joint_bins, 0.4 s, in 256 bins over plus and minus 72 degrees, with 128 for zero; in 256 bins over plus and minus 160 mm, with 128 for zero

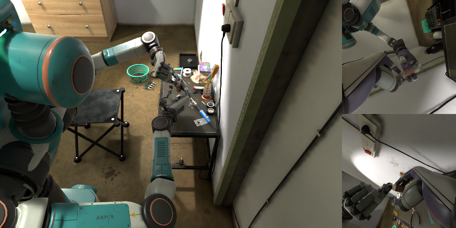R joints 84 -9 -92 83 145 25 8, 491 419 626, -26 96 6, 96 26 -7, 33, tips 15 24 122, 24 71 123, 6 72 123, -8 31 77, -18 32 68. L joints -8 58 50 101 -42 81 32, 489 433 656, 86 -38 -34, 40 92 -3, 0, tips 15 -41 121, 16 -68 123, 7 -33 72, -8 -29 65, -17 -31 57. Torso joints 21. Camera 486 -317 1223, -2 70 -72, 100 2 0

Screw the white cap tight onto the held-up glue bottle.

128 128 128 128 128 128 128 89 128 128 128 128 128 128 128 128 128 128 128 128 128 129 129 118 133 140 141 111 122 144 1 128 129 128 128 129 128 128 128 129 128 128 129 128 128 129 128
